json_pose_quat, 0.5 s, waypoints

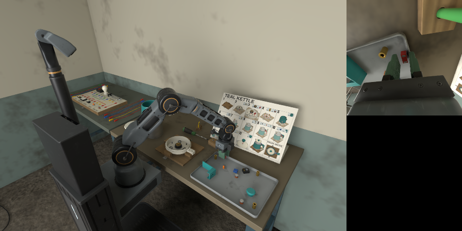R 466 -318 29, 1 0 -100, 98 -20 1, 24. Base. Camera -334 -654 736, 67 57 -47, 63 -78 -6
{"arm": {"position": [0.466, -0.318, 0.029], "rotation": [0.002, 0.773, 0.634, 0.004], "gripper": 0.024}, "base": [0.000, 0.000, 0.000]}

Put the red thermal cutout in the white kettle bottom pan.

{"arm": {"position": [0.465, -0.317, 0.030], "rotation": [-0.001, 0.773, 0.634, 0.001], "gripper": 0.018}}
